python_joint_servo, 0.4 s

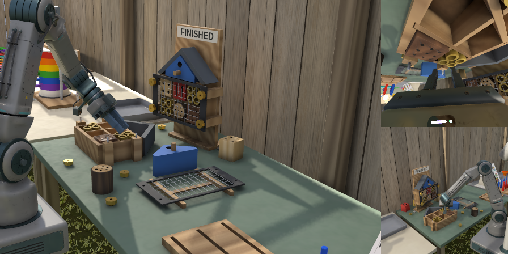R joints -25 16 16 121 -59 63 -51, 477 137 106, 46 -55 -70, 76 64 0, 33. Torso joints 361. Base. Camera -269 -1219 597, 58 76 -30, 80 -60 3
arm.servo_j([-0.445, 0.276, 0.278, 2.109, -1.038, 1.093, -0.890])
arm.gripper.move(0.033)
torso.move(0.361)
base.move(0.000, 0.000, 0.000)

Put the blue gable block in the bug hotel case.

arm.servo_j([-0.329, 0.159, 0.261, 2.054, -0.865, 1.034, -1.178])
